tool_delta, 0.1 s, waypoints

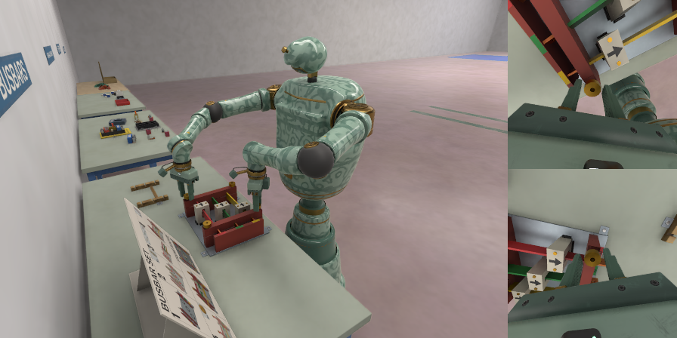R -283 576 973, 0 100 0, -83 0 56, 39. L 0 575 891, 1 100 0, 20 0 98, 38. Base. Camera 1532, -1 43 90, 100 2 0

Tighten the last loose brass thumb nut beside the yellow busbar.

R500501500500500403500 L501500501500500402500 B500500500
